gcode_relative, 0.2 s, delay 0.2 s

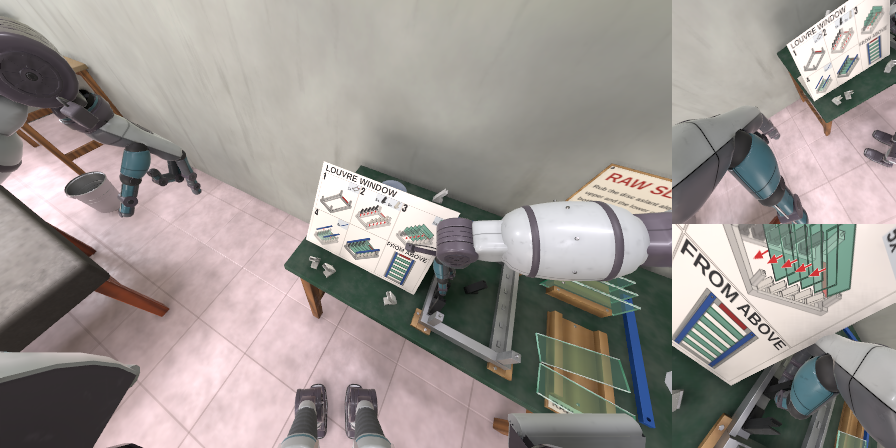R 360 -327 61, -50 -10 -86, 77 -50 -39, 0, tips 21 42 152, 25 70 154, 9 56 78. L 446 370 365, -37 20 -91, -80 43 42, 85, tips 22 14 152, 22 -130 153, 9 -54 93. Base. Head 0 54. Camera 117 -1 727, 58 0 -81, 0 -100 0

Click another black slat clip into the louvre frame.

T1 G91 G1 X0.2 Y-0.2 Z-0.9
T1 M100 (thumb) -0.7 -4.5 2.4
T1 M100 (index) 0.1 3.3 1.8
